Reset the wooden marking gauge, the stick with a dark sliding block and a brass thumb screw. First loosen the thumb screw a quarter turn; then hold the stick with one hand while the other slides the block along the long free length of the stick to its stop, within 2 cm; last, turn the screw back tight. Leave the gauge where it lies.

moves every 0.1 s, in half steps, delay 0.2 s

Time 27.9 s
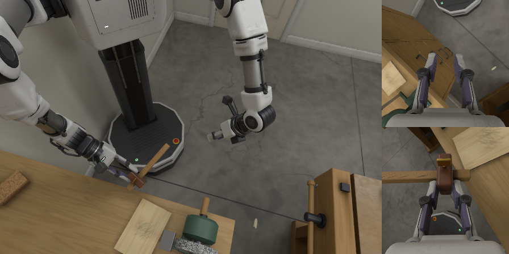C559 R456685312565570470432535436024e417569324 L532677345459589518587533538030e531571387

R369512466489572521500
R369514472486568526500
R370516476483564532500
R371524482480560540500
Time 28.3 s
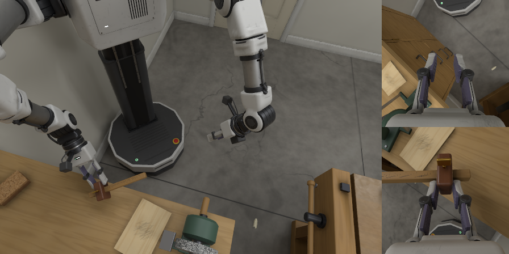C559 R431687306535573441406524475024e406571321 L532677345459589518587533538030e531572387

R377532483476556541500
R401550486475548537500
R431564488476536531500
R466564495481522520500
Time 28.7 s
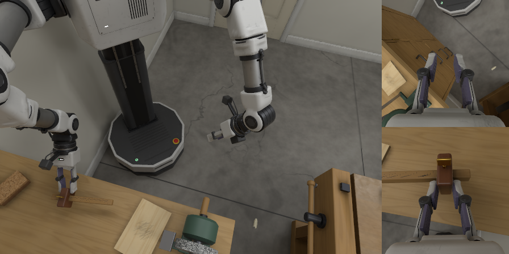C559 R406693302491568427401499511024e408579319 L532677345459589518587533538030e531572387

R490552501489512509500
R502530502
hold
hold
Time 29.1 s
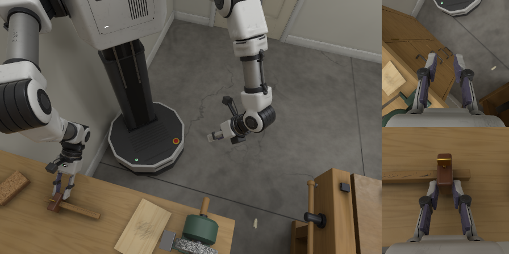C559 R399704301473558424404489526024e419597320 L532677345459589518587532538030e531571387

hold
hold
hold
hold
L502500500
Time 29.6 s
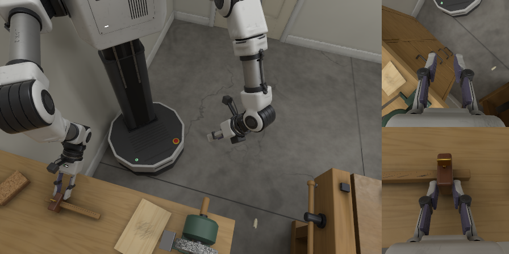C559 R399705301472558423404489526024e420599320 L532677346459589518587533538030e531572387

hold
L502500502
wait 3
R504502501498500500528
hold
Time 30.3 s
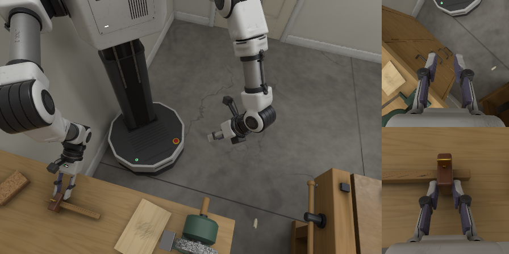C559 R399705301472558423404489526024e420599320 L533677345459589518587533538030e531572387

hold
hold
R504482513
R510454532
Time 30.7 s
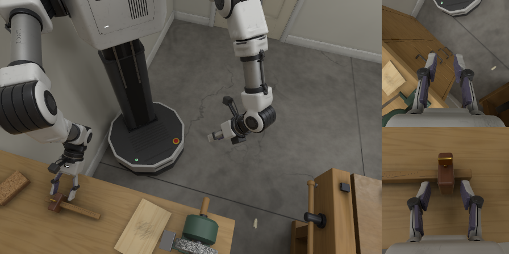C559 R399706301472557423404489527052e421600320 L533677345459589518587533538030e531572387

R516432545
R517426549 L501498504
R513440538
R507468521
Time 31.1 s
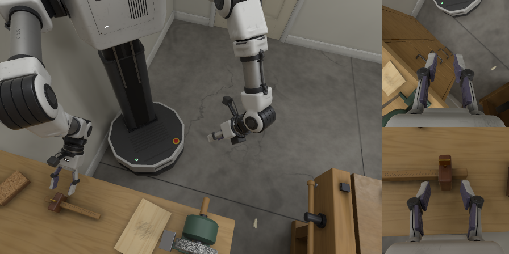C559 R401698305473558423404490526052e424594321 L532677345459589518587532538030e531572387

hold
hold
hold
hold
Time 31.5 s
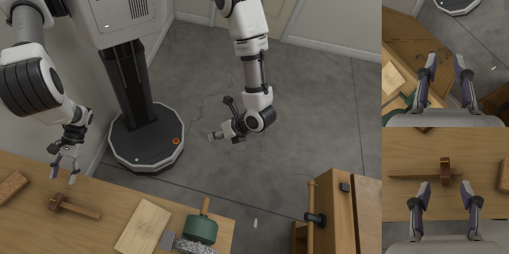C559 R403691310473557423404490526052e428588324 L533677345459589518587533538030e531572387

R499496504
hold
hold
hold
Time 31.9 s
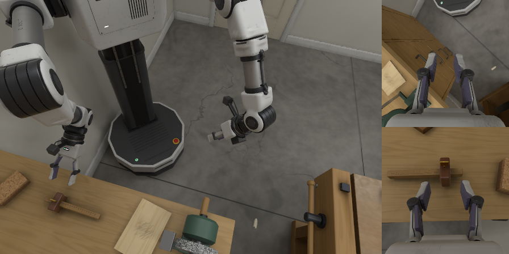C559 R403691310472557423404490526052e428588324 L533677345459589518587533538030e531572387

hold
hold
hold
hold
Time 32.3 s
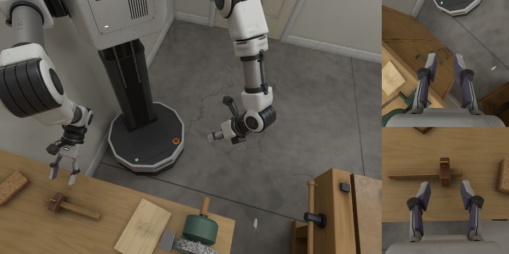C559 R403691310472557423404490526052e428588324 L533677345459589518587533538030e531572387

hold
hold
hold
